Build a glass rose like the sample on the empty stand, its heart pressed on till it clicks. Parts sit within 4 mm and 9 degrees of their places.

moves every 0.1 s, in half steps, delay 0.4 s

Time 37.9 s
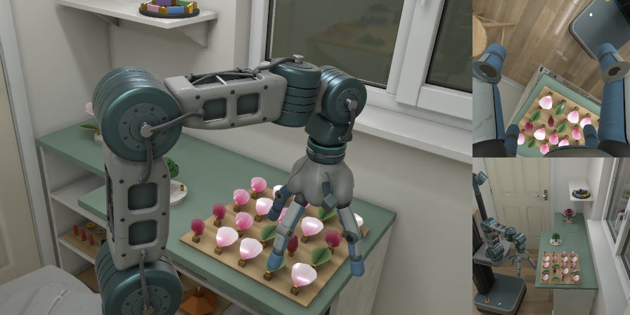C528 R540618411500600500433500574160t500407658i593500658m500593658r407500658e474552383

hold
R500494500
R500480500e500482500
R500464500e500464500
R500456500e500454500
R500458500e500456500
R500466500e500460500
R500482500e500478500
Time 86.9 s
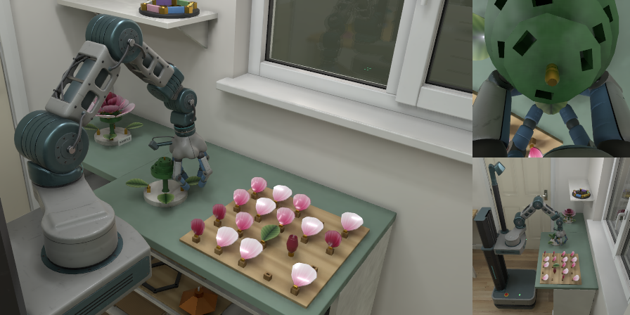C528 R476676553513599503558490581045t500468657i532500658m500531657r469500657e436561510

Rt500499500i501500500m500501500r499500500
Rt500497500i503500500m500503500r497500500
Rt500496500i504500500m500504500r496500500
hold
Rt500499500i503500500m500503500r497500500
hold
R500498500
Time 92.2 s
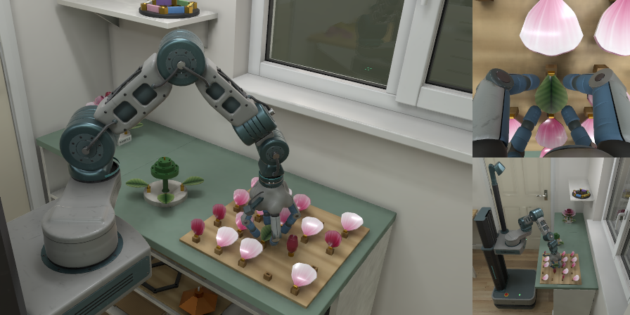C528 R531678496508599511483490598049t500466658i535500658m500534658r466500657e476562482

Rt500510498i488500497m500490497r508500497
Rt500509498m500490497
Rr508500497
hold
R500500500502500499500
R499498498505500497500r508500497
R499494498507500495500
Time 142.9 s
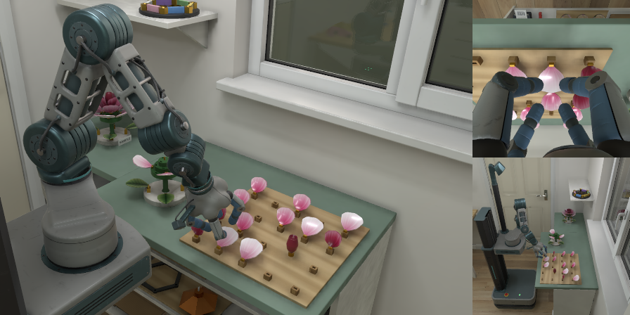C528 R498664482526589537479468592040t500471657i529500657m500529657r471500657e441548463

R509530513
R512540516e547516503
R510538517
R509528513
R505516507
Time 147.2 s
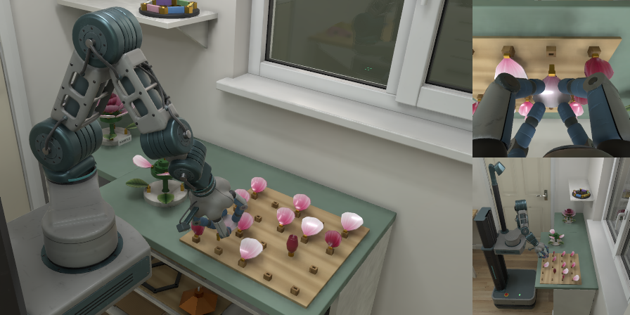C528 R501662486530586542478464591034t500474657i527500657m500528658r474500658e443548463

R477464534500490503500
R474470539501488502500
R471476543501486502500
R470480544501484502500
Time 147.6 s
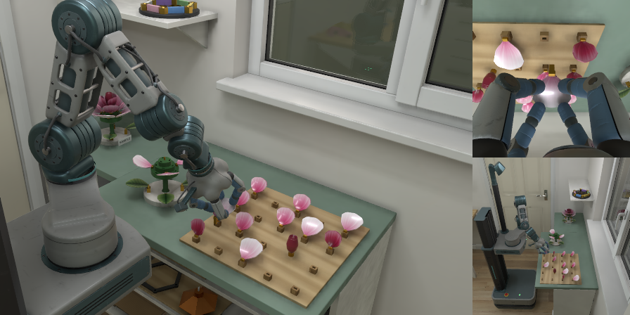C528 R499653490528586542476464590034t500474657i527500657m500528658r474500658e435544467

R469480547500482500500
R469482547500480500500
R469484547500476500500
R471486548503474500500
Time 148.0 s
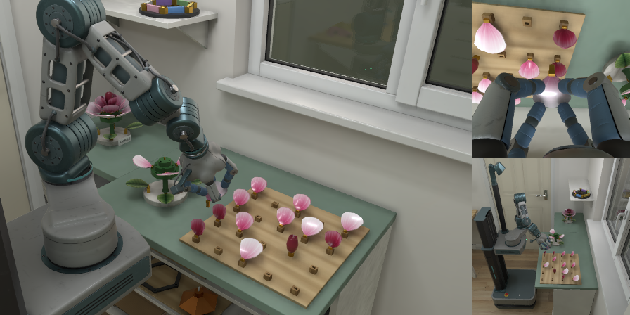C528 R492646499522587544467464587034t500474657i527500657m500528658r474500658e426542470

R472486550502472499500
R472490550500472497500
R470492551500470497500
R470492551502468496500
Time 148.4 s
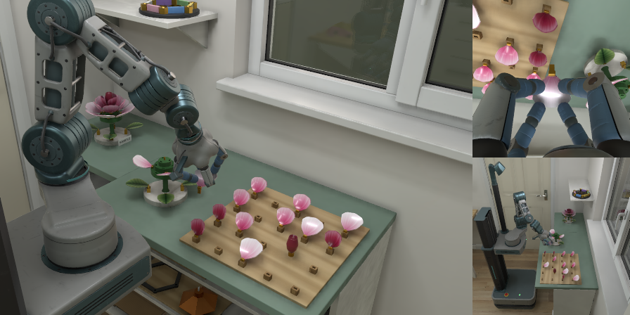C528 R485643509515587548453464581034t500474657i527500657m500528658r474500658e422542471

R468488555502466496500
R465486557502464496500
R463486558502460496500
R461486560502458496500
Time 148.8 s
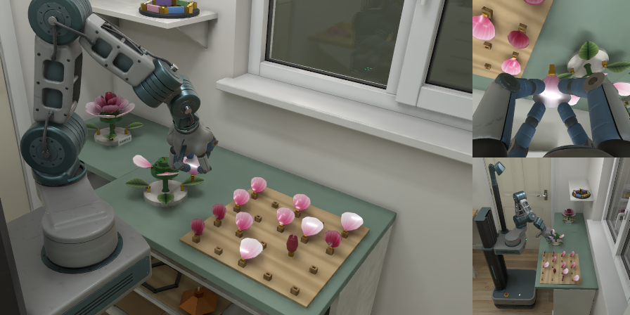C528 R480641519507586550438465570034t500474657i527500657m500528658r474500658e422542472

R458488562500458497500
R454490563500458497500
R449496563499460498500
R448498562500462500500
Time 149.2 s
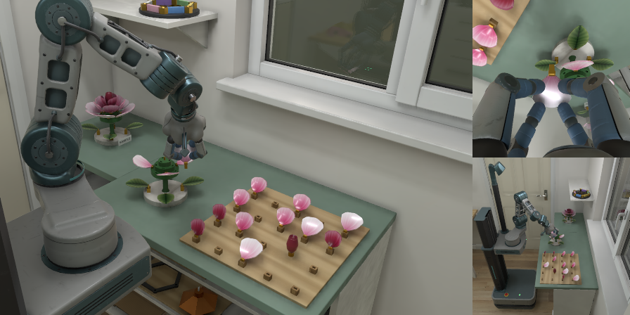C528 R472638531495586551420466550034t500474657i527500657m500528658r474500658e423542474

R446500558500466503500
R446500556500470503500
R450508551500476503500
R455518544501480504500
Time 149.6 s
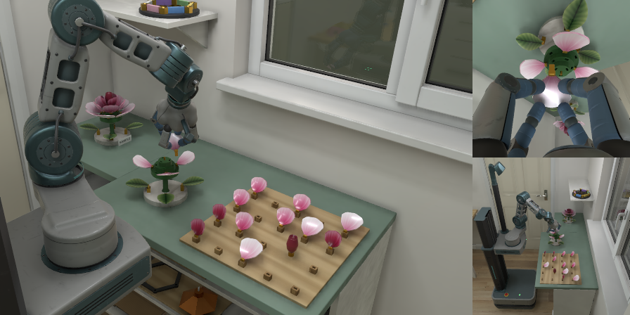C528 R460637547480587546407468520034t500474657i527500657m500528658r474500658e427544480

R464532533501486504500
R475542523500490503500e511524526
R487546512
R495544503501500502500
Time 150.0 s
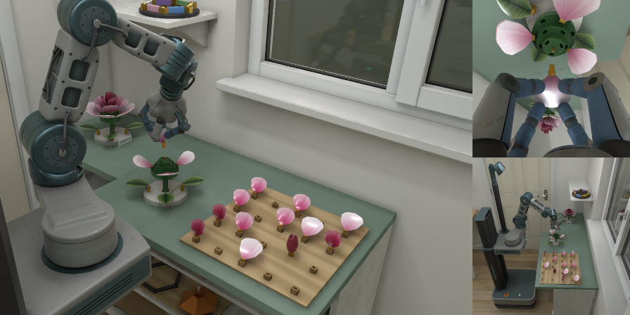C528 R449639557470587540406466502034t500474657i527500657m500528658r474500658e431546487

R500534500
R500522500
R499510498
hold
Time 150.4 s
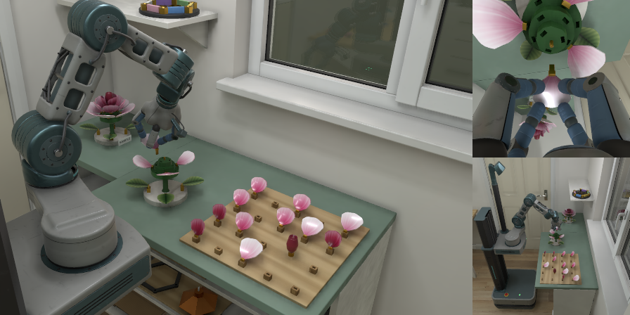C528 R445648561466586538407464498034t500474657i527500657m500528658r474500658e434551492

hold
hold
R502506499499500498500
R505510497
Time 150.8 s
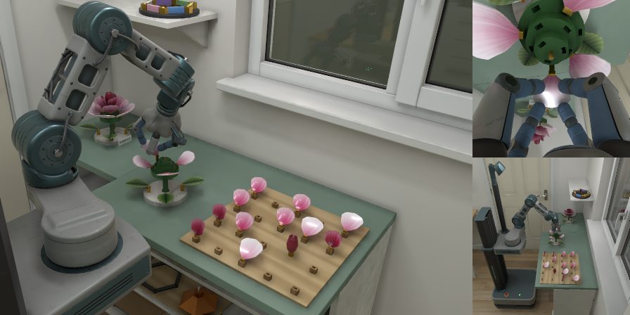C528 R445651561466586539407464498034t500474657i527500657m500528658r474500658e435552492

R503510498
R502506499
R500506500
R500506500
hold
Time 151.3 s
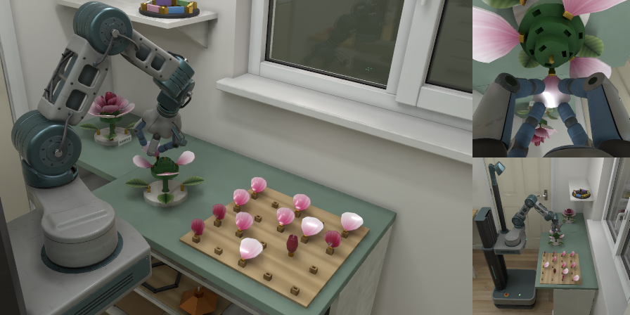C528 R445652560467586538406465499034t500474657i527500657m500528658r474500658e435552493

hold
hold
R500504500498500501500
R500510500
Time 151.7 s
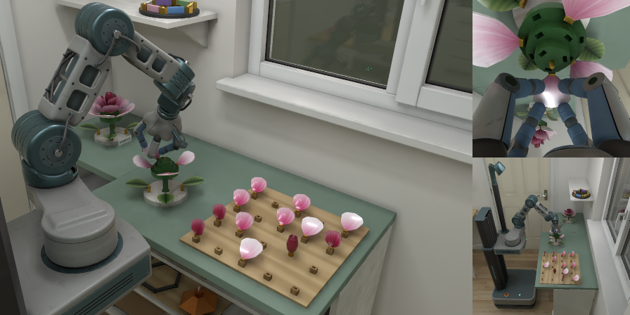C528 R446654560467586538406465499034t500474657i527500657m500528658r474500658e436553493

R500512500
R500508500499500498500
R500506500
R500504500499500498500
R500502500
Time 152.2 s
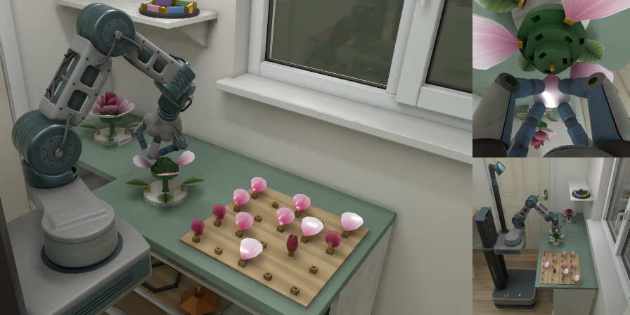C528 R446655560466586538407464499034t500474657i527500657m500528658r474500658e436553494

hold
hold
Rt500522489i468500482m500467481r532500481
Rt500512494i481500491m500480490r519500490
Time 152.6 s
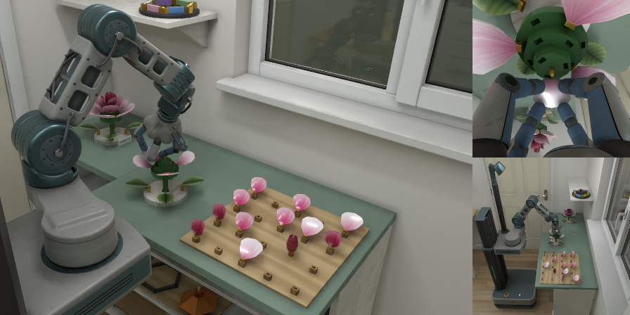C528 R445656560467587537406465499034t500474657i527500657m500528658r474500658e436553494

Rt500500499i497500498m500497498r502500498
Rt500495500i503500500m500503500r496500500
Ri504500500r495500500
Rt500495501m500504500
R503494498t500499500m500502500r498500500
R505486494
